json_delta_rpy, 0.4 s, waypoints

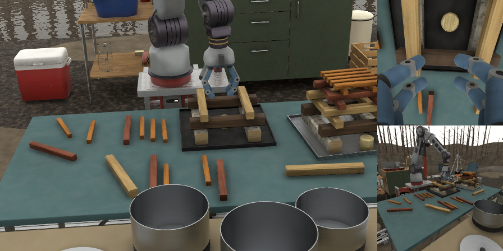R 706 153 165, 0 1 -100, -9 100 1, 40, tips 18 -28 147, 18 28 146, -18 28 147, -18 -28 147. Base. Camera 2272 8 820, -90 2 -44, 5 100 -4

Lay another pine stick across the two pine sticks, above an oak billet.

{"arm": {"position": {"x": 89.9, "y": -125.3, "z": -20.0}, "rotation": {"roll": -0.6, "pitch": -0.2, "yaw": 6.9}, "thumb": {"thumb_x": 0.0, "thumb_y": -0.1, "thumb_z": 0.0}, "index": {"index_x": 0.0, "index_y": 0.1, "index_z": -0.1}, "middle": {"middle_x": 0.0, "middle_y": 0.1, "middle_z": -0.1}, "ring": {"ring_x": 0.0, "ring_y": -0.1, "ring_z": -0.1}}, "base": {"forward": 0.0, "left": 0.2, "turn_left": 0.0}}
